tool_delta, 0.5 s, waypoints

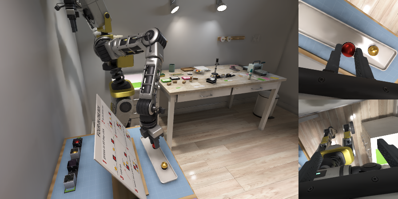R -510 62 1203, 0 100 0, -28 0 96, 110. L 21 505 569, 18 98 13, 55 1 -83, 27. Base. Camera 1372, 0 44 90, 100 1 0

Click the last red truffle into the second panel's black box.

R500500500 L433446321500519500499 B500500500
